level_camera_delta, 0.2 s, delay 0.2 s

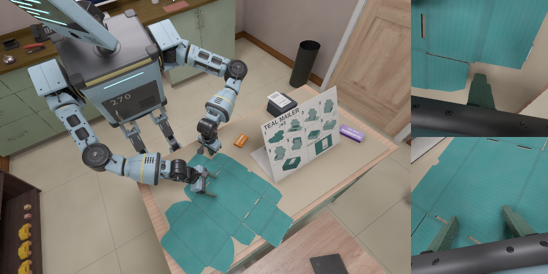R -47 891 388, 66 75 -3, -5 0 -100, 80. L -57 896 573, 1 100 1, -75 1 66, 0. Base. Camera 917, -8 79 60, 100 10 0

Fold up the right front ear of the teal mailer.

R500515501502500502501 L506502494500500500501 B500500500
